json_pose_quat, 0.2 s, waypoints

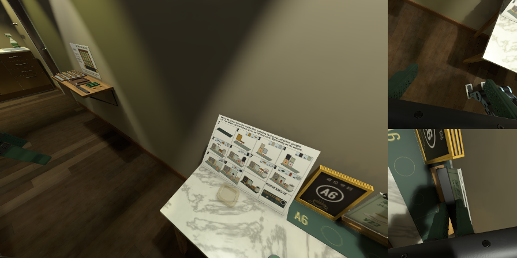R 397 -588 226, 32 -18 -93, 80 -47 36, 13. L 343 421 394, 39 -15 -91, -35 -94 1, 110. Base. Camera 164 10 633, 78 9 -62, 12 -99 0
{"right": {"position": [0.397, -0.588, 0.226], "rotation": [0.159, 0.852, 0.489, 0.093], "gripper": 0.013}, "left": {"position": [0.343, 0.421, 0.394], "rotation": [0.040, 0.961, -0.171, 0.212], "gripper": 0.110}, "base": [0.000, 0.000, 0.000]}

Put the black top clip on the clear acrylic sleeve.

{"right": {"position": [0.396, -0.603, 0.215], "rotation": [0.168, 0.851, 0.489, 0.095], "gripper": 0.000}, "left": {"position": [0.344, 0.421, 0.393], "rotation": [0.042, 0.962, -0.165, 0.214]}}
